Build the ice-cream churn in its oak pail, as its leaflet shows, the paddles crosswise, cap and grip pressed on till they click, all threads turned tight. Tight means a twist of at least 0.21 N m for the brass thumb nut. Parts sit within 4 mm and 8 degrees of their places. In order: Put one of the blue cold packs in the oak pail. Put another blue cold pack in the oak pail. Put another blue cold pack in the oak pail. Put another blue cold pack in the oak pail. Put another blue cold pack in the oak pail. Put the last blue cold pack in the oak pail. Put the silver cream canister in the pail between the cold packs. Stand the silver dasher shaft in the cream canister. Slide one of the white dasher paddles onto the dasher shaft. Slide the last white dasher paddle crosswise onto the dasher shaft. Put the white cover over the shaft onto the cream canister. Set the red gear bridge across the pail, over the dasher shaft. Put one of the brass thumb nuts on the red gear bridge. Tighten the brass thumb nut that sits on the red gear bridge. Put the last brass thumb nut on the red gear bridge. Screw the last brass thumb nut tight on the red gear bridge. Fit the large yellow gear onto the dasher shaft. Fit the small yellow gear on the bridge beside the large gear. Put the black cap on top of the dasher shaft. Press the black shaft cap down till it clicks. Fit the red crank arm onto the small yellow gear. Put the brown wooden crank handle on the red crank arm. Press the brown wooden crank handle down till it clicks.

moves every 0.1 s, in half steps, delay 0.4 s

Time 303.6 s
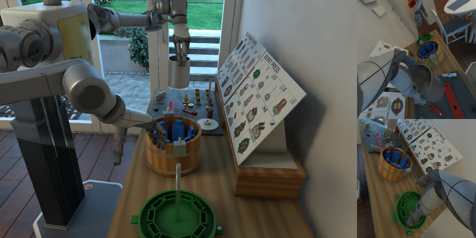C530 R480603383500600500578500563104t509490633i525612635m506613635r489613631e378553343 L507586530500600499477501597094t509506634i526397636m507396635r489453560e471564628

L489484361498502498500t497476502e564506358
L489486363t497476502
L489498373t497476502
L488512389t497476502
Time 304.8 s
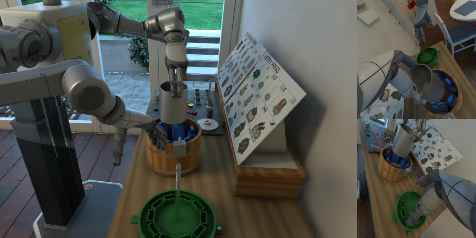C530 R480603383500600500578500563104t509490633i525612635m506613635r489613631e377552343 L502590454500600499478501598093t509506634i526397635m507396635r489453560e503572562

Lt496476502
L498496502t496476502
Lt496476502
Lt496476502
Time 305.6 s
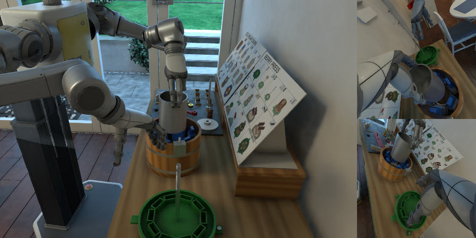C530 R480603383500600500578500563104t509490633i525612635m506613635r489613631e377552343 L502596452501600498478502598093t509506634i526397635m507396635r489453560e502576561

Lt496477502
Lt496477502
L498498502t496477502
L498504502t495476502
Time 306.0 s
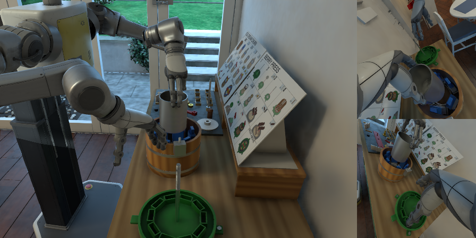C530 R480603383500600500578500563104t509490633i525612635m506613635r489613631e377552343 L502596452501600498478502598093t509506634i526397635m507396635r489453560e502576561

L498516502t495476502
L500528504t495476502
L500542504t495477502
L500556502t495477502
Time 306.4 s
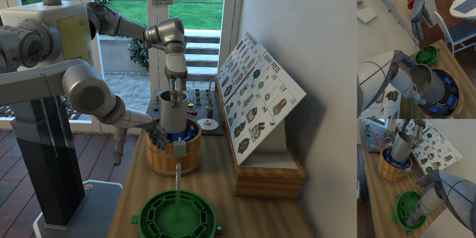C530 R480603383500600500578500563104t509490633i525612635m506613635r489613631e377552343 L502596453501600498478502598093t509506634i526397635m507396635r489453560e502577562

L498568502t495477502
L498574502t495477502
L500572504t495477502
L498568504t495477502
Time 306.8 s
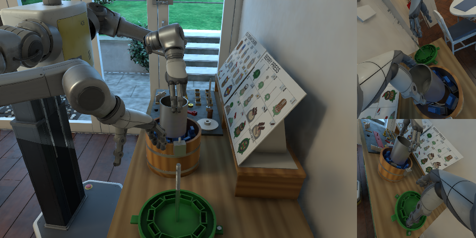C530 R480603383500600500578500563104t509490633i525612635m506613635r489613631e377552343 L502603453501600498478502598093t509506634i526397635m507396635r489453560e500581562

L498556502t495477502i500513501
L498546502t495477502
L498532502t495477502
L498524502t495477502
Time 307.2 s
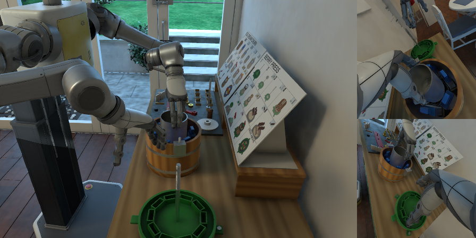C530 R480603383500600500578500563104t509490633i525612635m506613635r489613631e377552343 L503619453501600498478502598093t509506634i526397635m507396635r489453560e496590564

L498514502t495477502
L498506502t495477502
L498502504t495477502
Lt495477502
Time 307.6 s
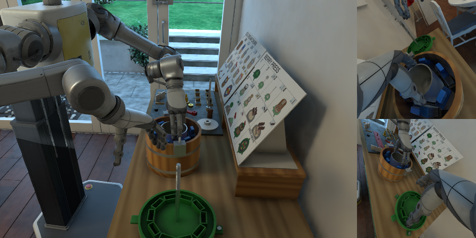C530 R480603383500600500578500563104t509490633i525612635m506613635r489613631e377552343 L503630453501600498478502598093t509506634i527397636m508396635r489453560e493597565

Lt495477502
Lt495477502i498513501
Lt495477502
L498500502t497488502i499506501m500507500
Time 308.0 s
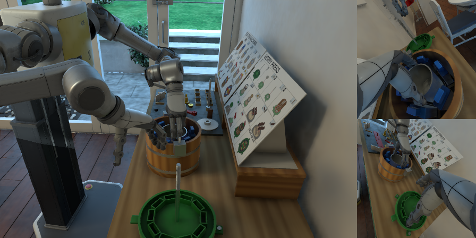C530 R480603383500600500578500563104t509490633i525612635m506613635r489613631e377552343 L503632452501600498478502598093t509506634i527397636m508396635r489453560e492598565

Lt500499500i501500500m501500500
Lt500501500i501499500m500499500
Li500499500m500499500
Li500499500m500499500
Lt500499501i500498500m500498500
Lt500499500i500496500m500496500
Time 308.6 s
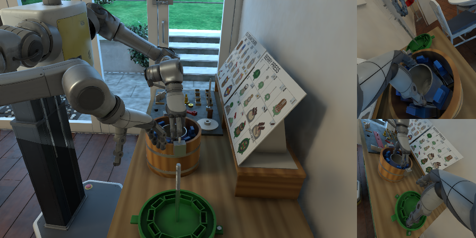C530 R480603383500600500578500563104t509490633i525612635m506613635r489613631e377552343 L502632453501600498478502598096t509508633i527397635m508396635r489453560e491598565

Li500497500
Lt500499500
hold
hold
hold
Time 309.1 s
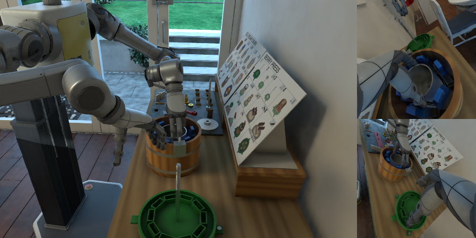C530 R480603383500600500578500563104t509490633i525612635m506613635r489613631e378552343 L503633453501600498478502598102t509510633i527393635m508393636r489453560e491598565

hold
hold
Lt500498500
hold
Lt501496501
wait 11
Lt500497500
hold
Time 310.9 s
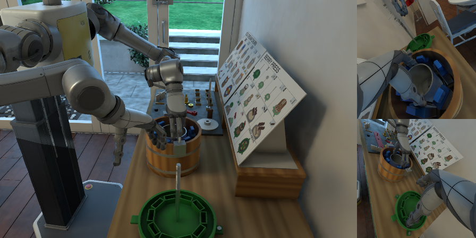C530 R480603383500600500578500563104t509490633i525612635m506613635r489613631e377552343 L503633453501600498478502598100t509508633i527392635m508391635r489453560e491598565

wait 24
L498484502
L498462502
L498438502500502500500
L498420500500504500500t500500501
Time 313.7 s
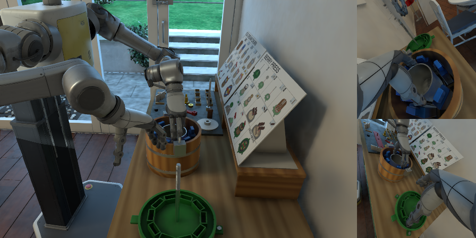C530 R480603383500600500578500563104t509490633i525612635m506613635r489613631e377552343 L503633453501600498478502598099t509506633i527392635m508391635r489453560e491598565

L498422502500504500500t499503500i499497500m499498500r500502505
L498436502500504500500
L500460502t500502500m499498500r500501506
L500480502500502500500i499500500r500501506
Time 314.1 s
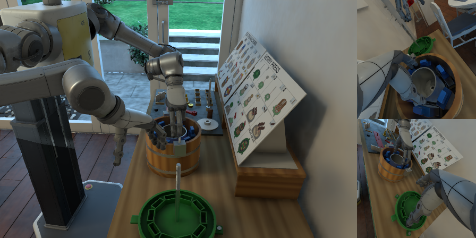C530 R480603383500600500578500563104t509490633i525612635m506613635r489613631e377552343 L503624453501600498479502598098t509506633i527392635m508391635r489453560e494595565

Lr500501505
Lr500501504
hold
Lm500501500
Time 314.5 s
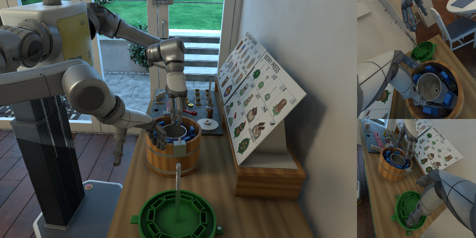C530 R480603383500600500578500563104t509490633i525612635m506613635r489613631e377552343 L503613452501600498481502598104t509509633i526389635m507389636r489455566e498587564

Li497500500m499516499
Lt500501500i494499499m498547483
Li492499499m499559458
Lt500501500i494499499m501543450
Lm502518463
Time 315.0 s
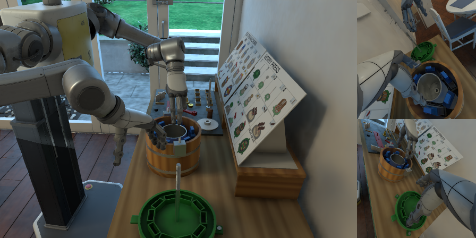C530 R480603383500600500578500563104t509490633i525612635m506613635r489613631e377552343 L503612452501600498482502598104t509509633i526389635m507389636r489456571e498586564

hold
Li499497499m500501494
hold
L503498516t501495500i500502500
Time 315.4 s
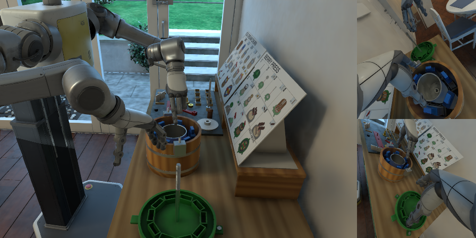C530 R480603383500600500578500563104t509490633i525612635m506613635r489613631e377552343 L503612452501600498482502598074t509510633i518391635m506449598r489456571e498586564

L514496541500502500500t501492501i500507501
L527492569500504500500t502489501i500510501
L538488596500506500500t502490500i500510500
L546488614502506500500t502489500i500511500
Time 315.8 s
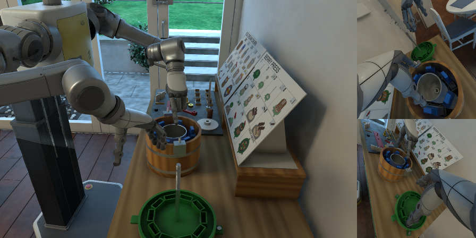C530 R480603383500600500578500563104t509490633i525612635m506613635r489613631e377552343 L503613452501600498482502598073t509510633i516389635m506453580r489456571e498586564

L551488624502506502500t502490500i500510500
L553486626502508502500t502490500i500510500
L553486626502508500500t502490500i500510500
L553488626500506500500t502490500i500511500
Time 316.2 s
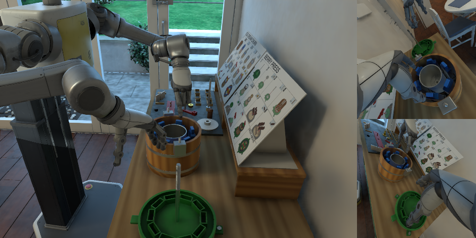C530 R480603383500600500578500563104t509490633i525612635m506613635r489613631e377552343 L508611465501600498484502599056t511499634i516400636m506453580r489456571e497584576

L553488628500506500500t502491500i500511500
L553486628502506502500t501492500i499511500
L553486626502506502500t501493500i500506499
L553488626502508500500t501492500i500506499
